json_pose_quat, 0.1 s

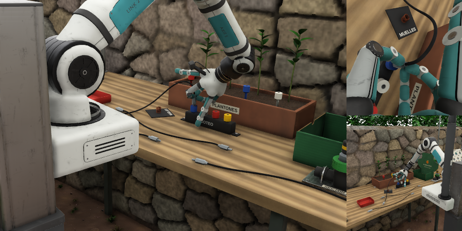R 631 186 91, -4 75 -66, 99 -4 -11, 8, tips 0 -12 132, 103 -33 138, 5 8 132, -8 12 133, -102 -33 138. Base. Camera -327 -732 476, 65 69 -33, 74 -67 4
{"arm": {"position": [0.631, 0.186, 0.091], "rotation": [0.322, -0.674, -0.612, -0.260], "gripper": 0.008, "thumb": [0.000, -0.012, 0.132], "index": [0.103, -0.033, 0.138], "middle": [0.005, 0.008, 0.132], "ring": [-0.008, 0.012, 0.133], "little": [-0.102, -0.033, 0.138]}, "base": [0.000, 0.000, 0.000]}

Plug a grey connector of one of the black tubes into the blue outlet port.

{"arm": {"position": [0.629, 0.184, 0.090], "gripper": 0.000, "thumb": [0.000, 0.008, 0.113], "index": [0.102, -0.033, 0.138], "middle": [-0.005, -0.008, 0.116], "ring": [0.004, -0.005, 0.116], "little": [-0.102, -0.034, 0.138]}}
